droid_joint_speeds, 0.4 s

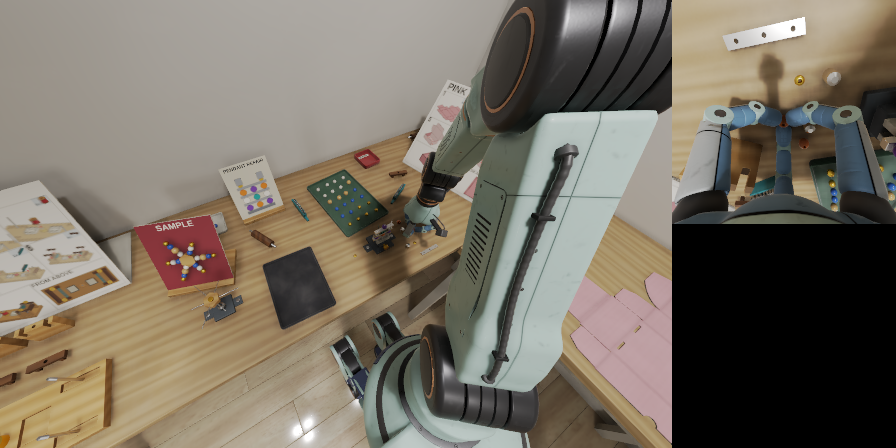R joints 36 15 127 12 30 -97, 278 -225 3, -1 0 -100, 63 78 -1, 7, tips 0 -11 131, 9 6 131, -10 6 131. Torso joints 166. Base. Head -28 55. Camera 44 176 605, 51 -27 -82, -47 -88 0

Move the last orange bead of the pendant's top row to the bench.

[0.00, 0.02, 0.00, 0.01, -0.03, -0.01, 1.00, 0.000, 0.000, 0.000, 0.000, 0.000, 0.000, 0.000, 0.000, 0.000, 0.000, 0.000, 0.000, 0.000, 0.00, 0.00]
